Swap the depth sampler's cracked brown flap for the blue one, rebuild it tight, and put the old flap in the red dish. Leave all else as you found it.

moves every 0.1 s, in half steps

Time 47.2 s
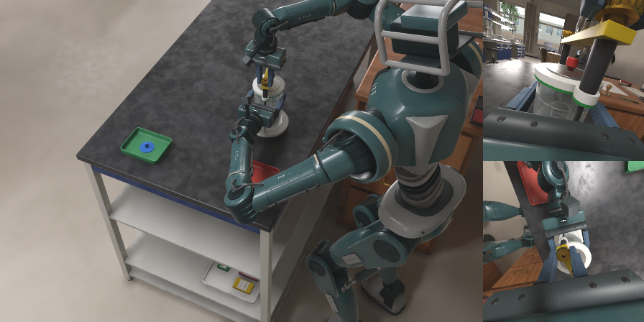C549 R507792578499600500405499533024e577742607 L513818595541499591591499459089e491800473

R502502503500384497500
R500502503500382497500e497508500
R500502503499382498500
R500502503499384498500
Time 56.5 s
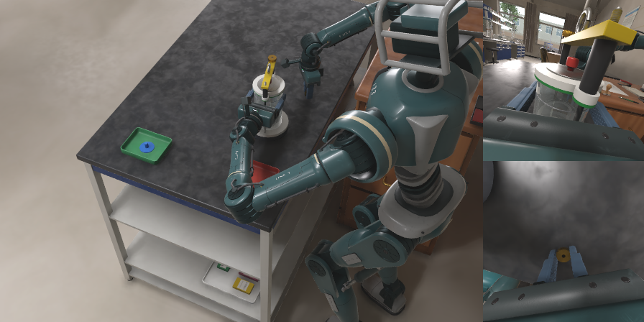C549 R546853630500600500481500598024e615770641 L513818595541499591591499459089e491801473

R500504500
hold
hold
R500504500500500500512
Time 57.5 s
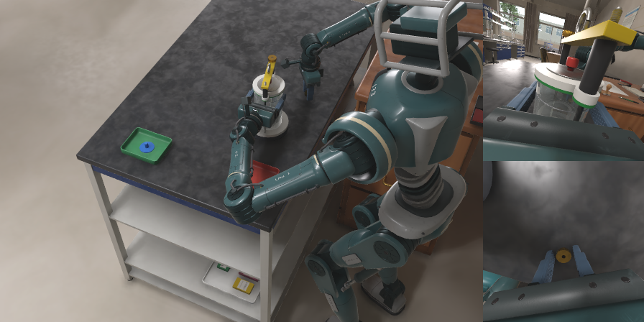C549 R546853631500600500481500598036e615770641 L513818595541499591591499459089e491801472

R500464500500504500500
R500448500500514500500
R500428500500534500500
R499410498500556500500
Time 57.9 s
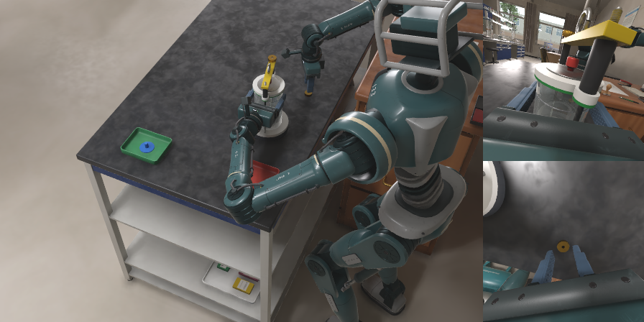C549 R547841631500600500494500600036e618764642 L513818595541499591591499459089e491801472

R497400500502570499500
R496396498502578499500
R491396495500580500500e499444493
R484398490500580500500e490442488
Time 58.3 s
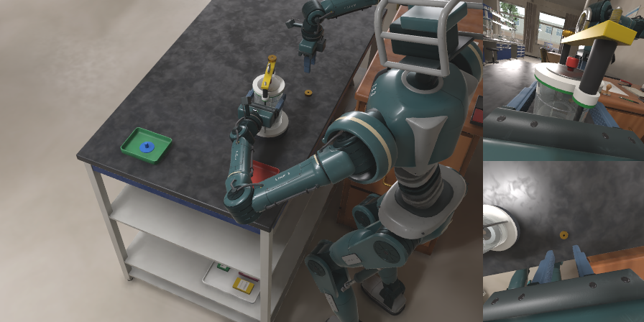C549 R546818630500600500549500587036e619753641 L513818595541499591591499459089e491801472

R475404482500582500500
R467408475500582500500
R456412471502582499500
R450416466502584499500
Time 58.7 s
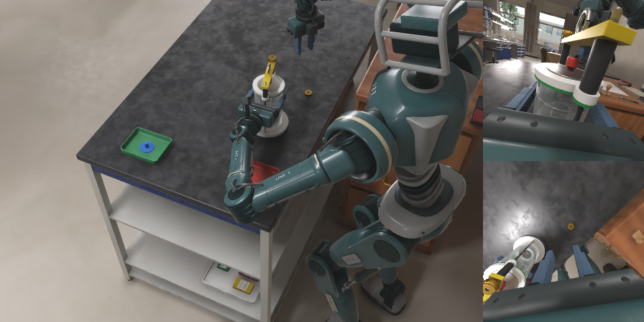C549 R538797625500600500591500542036e613742636 L513818595541499591591499459089e491800473

R446422461500584500500
R443432458500586500500
R439452456500592500500
R437470456501594502500e441472445
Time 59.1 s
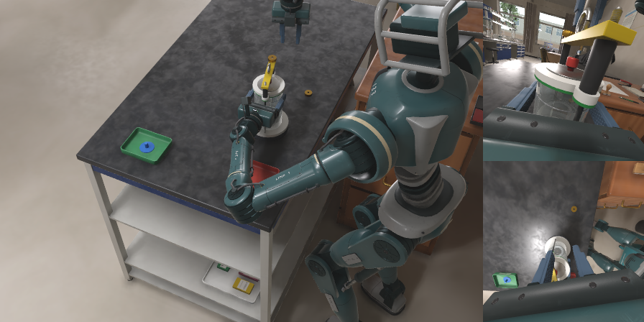C549 R526783615500600500597500476036e600734626 L513818595541499591591499459089e491801473

R441486458503590500500
R446496461501582502500
R460502473500558500500
R478502485500534500500
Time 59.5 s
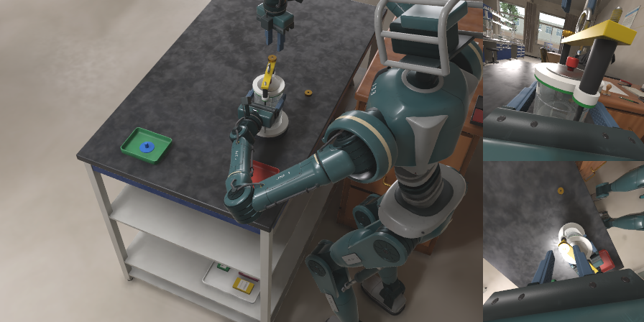C549 R515781607501600500567500426036e589731615 L513818595541499591591499459089e491800473

R489500493501516502500
hold
R500500500500500500500
hold
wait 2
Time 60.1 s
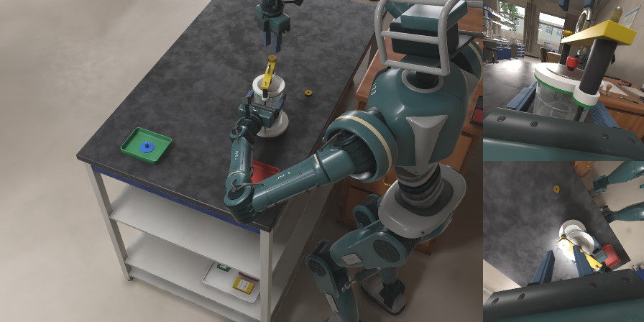C549 R513781606500600500561500421036e588732614 L513818595541499591591499459089e491800473

R500506500
R502514499
R502526499
R502536499
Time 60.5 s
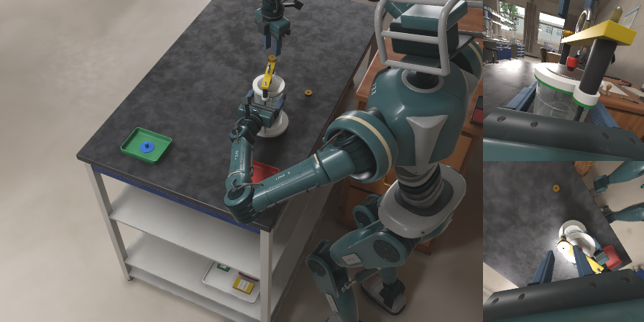C549 R513785606500600500562500421036e588733615 L513818595541499591591499459089e491800473

R502536499
R503530500
R501524502
R500518500
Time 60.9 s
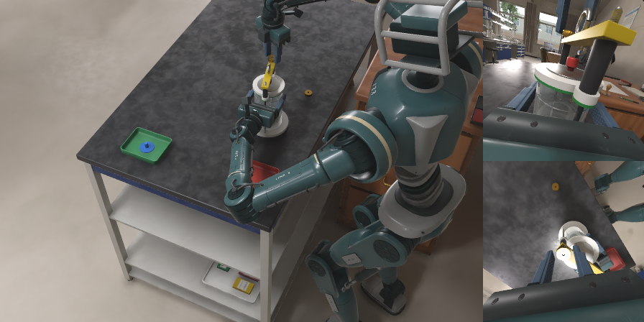C549 R514792606500600500562500421036e588735617 L513818595541499591591499459089e491800473

R499510498
R500504500
hold
R500500500
R499500498500500500480
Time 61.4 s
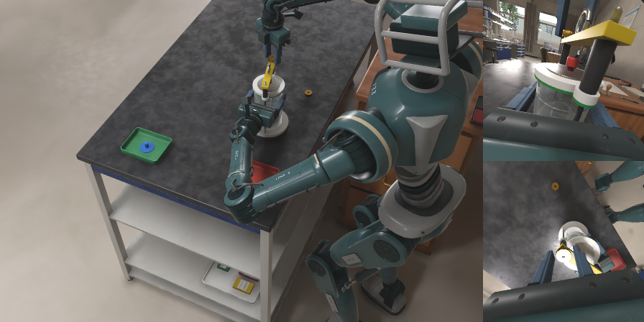C549 R514793606500600500562500421036e588736617 L513818595541499591591499459089e491800473

hold
hold
hold
hold
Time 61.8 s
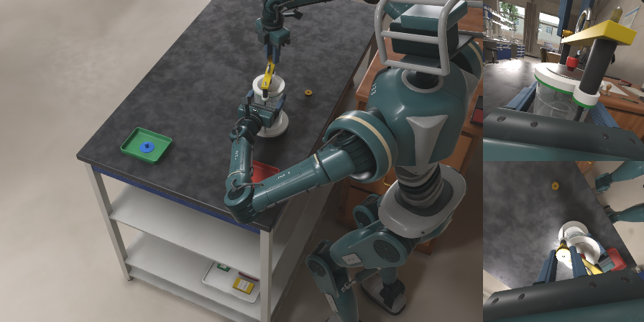C549 R513793606500600501561500421024e588736617 L513818595542499591591499458089e491800473

hold
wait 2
R502500499498450501500
R502500499497400500500
R502500499499384498500
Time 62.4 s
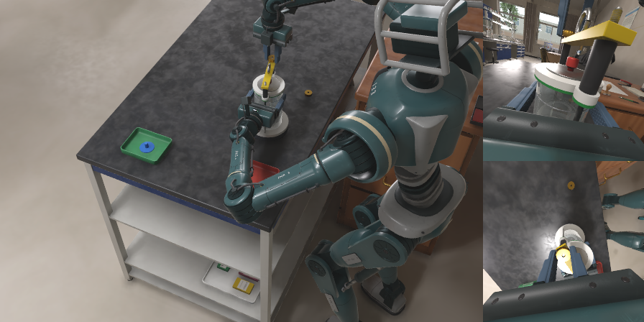C549 R513793606500600500591500459024e588737618 L513818595542499591591499458089e491800472

R502500499499384498500
R502500499499384498500
R502500499499382498500
R502500499499382498500
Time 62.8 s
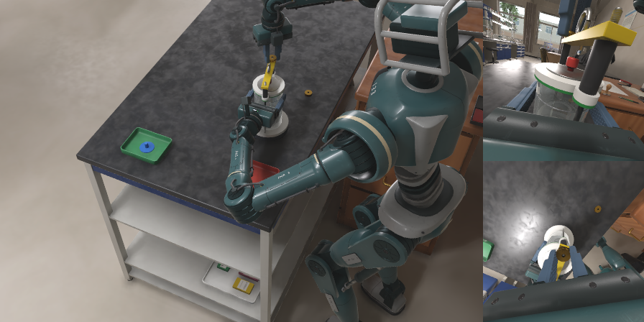C549 R513793606499600501589500545024e587741619 L513818595542499591591499458089e491800473

R502500499499384498500
R502500499499384498500
R502500499499382498500
R503500500499382498500
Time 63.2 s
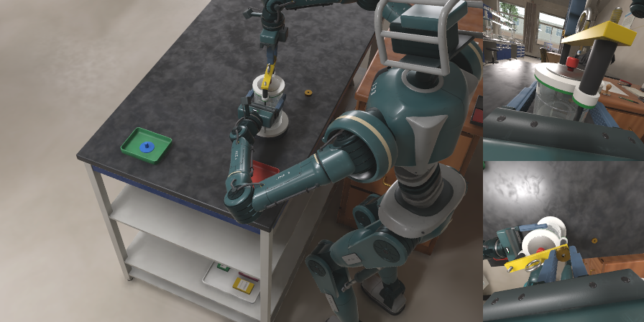C549 R513792606499600501520500598024e587744620 L513818595542499591591499458089e491800473

R503500500499384498500
R503500500499384498500e498504501
R503500500499382498500
R503500500499382498500
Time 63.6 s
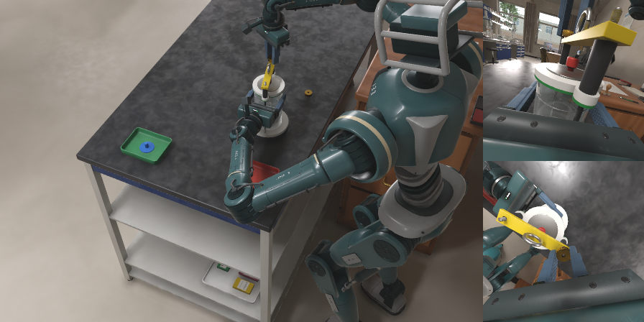C549 R513792606499600501436499577024e587745621 L513818595542499591591499458089e491800473

R503500500499384498500
R503500500498384497500
R503500500498382497500
R503500500499382498500
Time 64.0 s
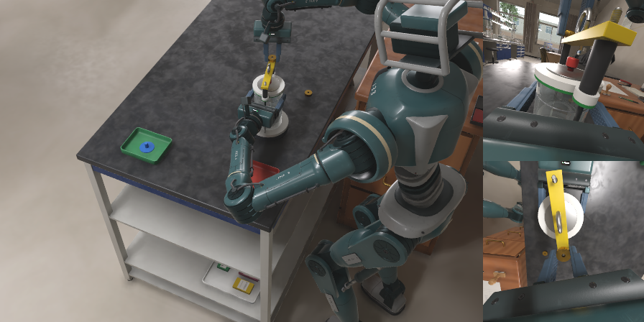C549 R513792606499600500400499499024e587748622 L513818595542499591591499458089e491800473

R501500502499382498500
R501500502499384498500
R501500502500384500500
R501500502500382500500
